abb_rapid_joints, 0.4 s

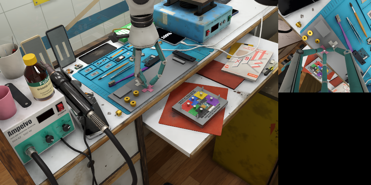R joints 134 11 -99 62 -71 94 -59, 712 52 816, 0 0 -100, 34 -94 0, 14, tips 0 -13 199, 11 6 200, -12 7 199. Torso joints 77. Base. Camera 235 498 1339, 57 -49 -65, -70 -71 -8
MoveAbsJ [133.7,10.8,-99.4,62.4,-71.3,93.6,-59.5], vmax, fine, tool0;
g_MoveTo 13.8;
Set_thumb [0.0,-13.2,199.4];
Set_index [11.4,6.4,199.7];
Set_middle [-11.8,6.9,199.4];
Set_torso [77.2];
Set_base [0.0,0.0,0.0];

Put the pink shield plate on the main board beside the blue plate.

MoveAbsJ [132.9,11.1,-99.6,63.5,-71.8,92.7,-58.8], vmax, fine, tool0;
g_MoveTo 0.0;
Set_thumb [0.0,-6.6,199.3];
Set_index [4.7,2.4,199.7];
Set_middle [-7.1,4.2,199.5];
Set_base [0.1,0.2,0.0];
